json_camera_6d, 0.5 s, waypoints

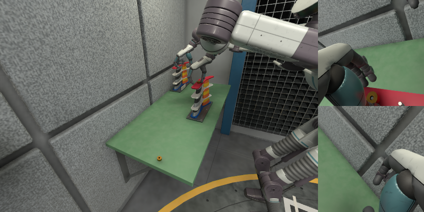R 191 -302 1119, 9 87 49, -99 2 15, 31, tips 24 22 136, 24 94 138, 9 54 93. L 263 -176 994, 8 87 49, 99 -11 3, 45, tips 19 -23 153, 34 -89 154, 9 -88 154. Base. Camera 1422, -8 -87 -49
{"right": {"position": [0.191, -0.302, 1.119], "rotation": [-0.124, 0.494, -0.860, -0.988, 0.015, 0.151], "gripper": 0.031, "thumb": [0.024, 0.022, 0.136], "index": [0.024, 0.094, 0.138], "middle": [0.009, 0.054, 0.093]}, "left": {"position": [0.263, -0.176, 0.994], "rotation": [-0.079, -0.485, 0.871, 0.994, -0.106, 0.031], "gripper": 0.045, "thumb": [0.019, -0.023, 0.153], "index": [0.034, -0.089, 0.154], "middle": [0.009, -0.088, 0.154]}, "base": [0.000, 0.000, 0.000]}

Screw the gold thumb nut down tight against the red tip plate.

{"right": {"position": [0.190, -0.301, 1.119], "rotation": [-0.124, 0.495, -0.860, -0.988, 0.016, 0.151], "gripper": 0.031, "thumb": [0.024, 0.022, 0.136], "index": [0.024, 0.094, 0.138], "middle": [0.009, 0.054, 0.093]}, "left": {"position": [0.278, -0.177, 0.993], "rotation": [-0.079, -0.484, 0.871, 0.994, -0.105, 0.031], "gripper": 0.000, "thumb": [0.024, -0.062, 0.143], "index": [0.032, -0.071, 0.150], "middle": [0.008, -0.070, 0.148]}, "base": [0.000, 0.000, 0.000]}
